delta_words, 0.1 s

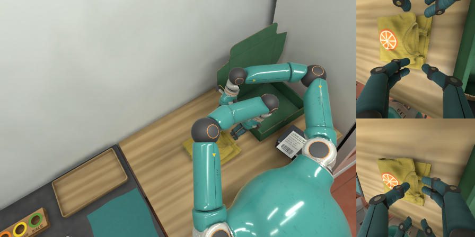R 42 1076 696, -31 93 -21, 72 37 58, 24, tips 0 -21 145, 12 20 147, -12 20 147. L 112 1076 600, -43 90 -1, 76 37 53, 24, tips 0 21 145, 12 -20 147, -12 -20 147. Base. Camera 1189, -12 83 54, 99 15 0

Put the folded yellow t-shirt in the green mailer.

R left 2 up 19 near 1 tipaway 4 cw 1 tipright 7 open 1t500500500i500500500m500501500 L left 2 up 19 near 1 tipaway 5 ccw 1 tipright 7 open 1t500501501i500499500m500500500 B500500500
